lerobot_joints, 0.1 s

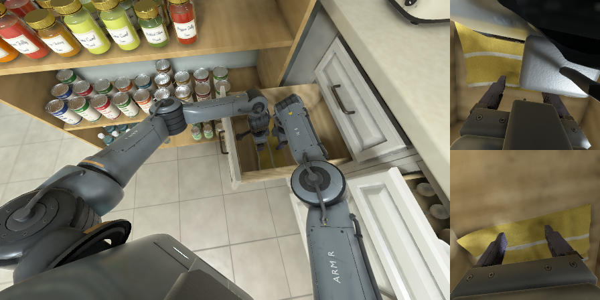R joints 81 -17 -132 21 -65 30 10, 622 -28 489, 3 -4 -100, -78 -63 1, 78. L joints 64 17 -74 70 -75 -25 82, 565 49 492, 14 -17 -98, -78 -62 -1, 78. Torso joints 316. Base. Head 31 69. Camera 208 29 1183, 31 19 -93, 52 -85 0
{"right_j1.pos": 81.2, "right_j2.pos": -17.2, "right_j3.pos": -132.3, "right_j4.pos": 21.2, "right_j5.pos": -65.5, "right_j6.pos": 29.7, "right_j7.pos": 9.7, "right_grip.pos": 84, "left_j1.pos": 64.3, "left_j2.pos": 16.9, "left_j3.pos": -73.6, "left_j4.pos": 69.8, "left_j5.pos": -74.9, "left_j6.pos": -25.0, "left_j7.pos": 81.5, "left_grip.pos": 83, "t1.pos": 316.3, "forward.pos": 0.0, "left.pos": 0.0, "turn_left.pos": 0.0, "pan.pos": 31.4, "tilt.pos": 68.8}

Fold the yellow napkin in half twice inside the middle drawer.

{"right_j1.pos": 80.5, "right_j2.pos": -19.3, "right_j3.pos": -138.7, "right_j4.pos": 18.4, "right_j5.pos": -63.1, "right_j6.pos": 35.3, "right_j7.pos": 11.7, "right_grip.pos": 84, "left_j1.pos": 64.2, "left_j2.pos": 16.6, "left_j3.pos": -73.6, "left_j4.pos": 69.5, "left_j5.pos": -75.0, "left_j6.pos": -24.8, "left_j7.pos": 81.6, "left_grip.pos": 83, "t1.pos": 316.6, "forward.pos": -0.1, "left.pos": 0.0, "turn_left.pos": 0.0, "pan.pos": 31.4, "tilt.pos": 68.8}
